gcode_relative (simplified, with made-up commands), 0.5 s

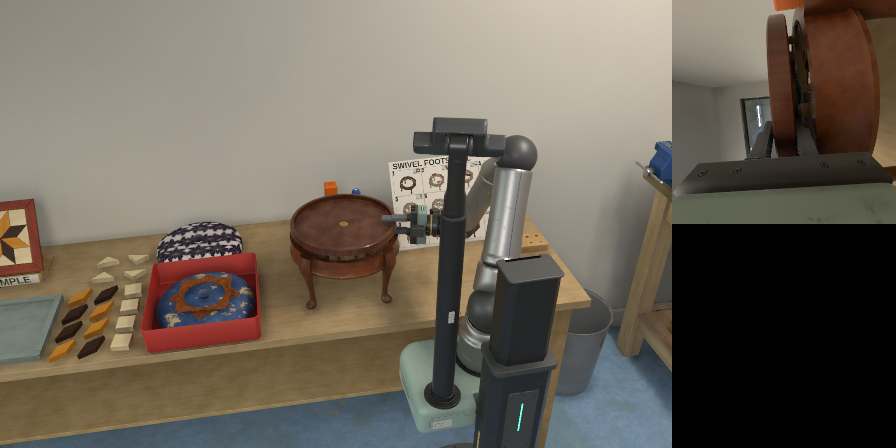R 447 172 223, 30 95 -1, 0 -1 -100, 28. Base. Camera -1092 526 1224, 84 -11 -53, -16 -99 -5

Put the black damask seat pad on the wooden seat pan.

G91 G1 X-15.0 Y-58.5 Z2.0 A-2.2 B0.1 C0.5 S27.9
